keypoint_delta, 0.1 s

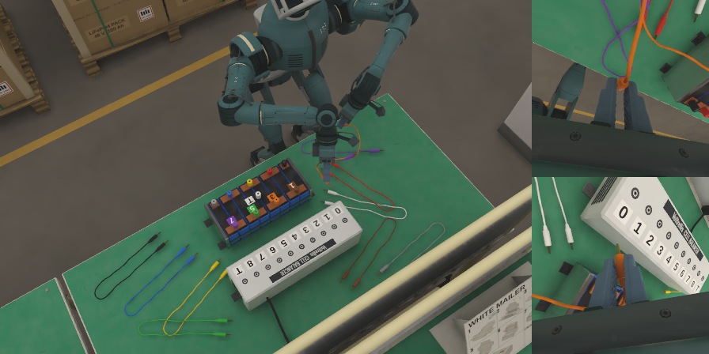R 135 1409 738, 1 82 -57, -8 -56 -82, 10. L 203 1439 962, -30 95 -3, -55 -20 -81, 10. Base. Camera 1617, -4 88 47, 100 4 0

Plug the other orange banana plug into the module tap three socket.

R500500500499494492500505508 L500500500505502509494498492 B503484512
